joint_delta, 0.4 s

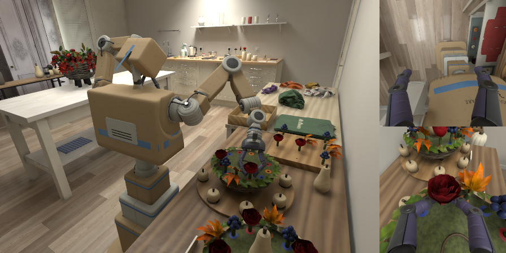R joints 126 10 117 132 -4 27 17, -8 -564 135, -75 -17 -64, -22 98 0, 18, tips 0 -17 146, 0 17 147. L joints 153 17 -93 110 -81 60 -84, 251 130 315, 0 0 -100, 0 -100 0, 126, tips 0 75 146, 0 -74 147. Torso joints 433. Base. Camera -697 -722 648, 77 48 -42, 51 -86 -4

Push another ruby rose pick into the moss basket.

R499504497501500494497482t500508500i500493500 B500500500
